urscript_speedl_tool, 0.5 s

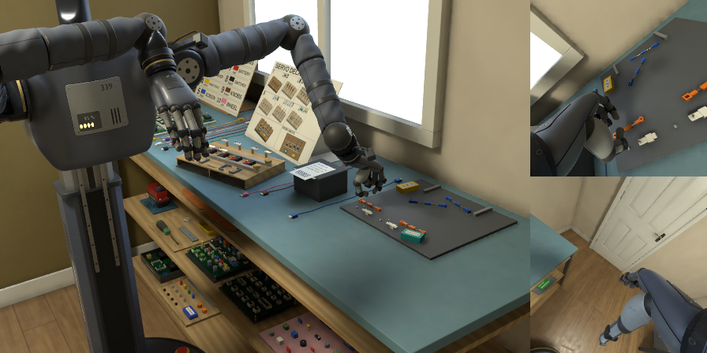R -163 376 1046, 0 100 0, 53 0 -85, 96, tips 15 -12 123, 21 106 124, 4 106 125, -13 107 122, -28 104 102. L 253 705 1467, -1 100 0, -82 -1 -57, 7, tips 18 -31 107, 18 -63 108, 6 -43 74, -10 -40 66, -22 -39 60. Base. Camera 1544, -2 40 92, 100 5 0

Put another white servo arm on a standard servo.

speedl(in_tool([0.000, 0.000, 0.000, 0.00, 0.00, 0.00]), a=5) # right
rq_move(0) # right
set_thumb([0.000, 0.000, 0.000]) # right
set_index([0.000, 0.000, 0.000]) # right
set_middle([0.000, 0.000, 0.000]) # right
set_ring([0.000, 0.000, 0.000]) # right
set_little([0.000, 0.000, 0.000]) # right
speedl(in_tool([0.000, 0.000, 0.017, 0.00, 0.00, 0.00]), a=5) # left
rq_move(238) # left
set_thumb([0.000, 0.000, 0.000]) # left
set_index([0.000, 0.000, 0.000]) # left
set_middle([0.000, 0.000, 0.000]) # left
set_ring([0.000, 0.000, 0.000]) # left
set_little([0.000, 0.000, 0.000]) # left
set_base([0.000, 0.000, 0.000])
